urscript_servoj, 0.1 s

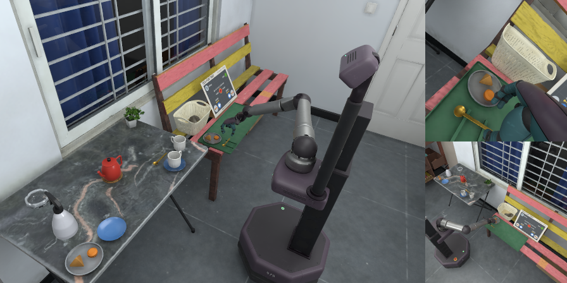R joints 72 81 56 77 -67 23 -7, 586 -327 588, 0 0 -100, 100 1 0, 46, tips 14 16 124, 24 78 126, 6 77 126, -10 40 66, -21 39 59. Torso joints 501. Base. Camera -5 1182 1771, 33 -71 -62, -88 -47 7
servoj([1.2517, 1.4152, 0.9800, 1.3399, -1.1615, 0.3997, -0.1197])
rq_move(132)
set_thumb([0.014, 0.016, 0.124])
set_index([0.024, 0.078, 0.126])
set_middle([0.006, 0.077, 0.126])
set_ring([-0.010, 0.040, 0.066])
set_little([-0.021, 0.039, 0.059])
set_torso([0.501])
set_base([0.000, 0.000, 0.0000])

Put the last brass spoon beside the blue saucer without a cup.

servoj([1.2481, 1.4270, 0.9736, 1.3329, -1.1649, 0.3923, -0.1218])
rq_move(138)
set_thumb([0.015, 0.019, 0.124])
set_index([0.024, 0.074, 0.126])
set_middle([0.006, 0.073, 0.126])
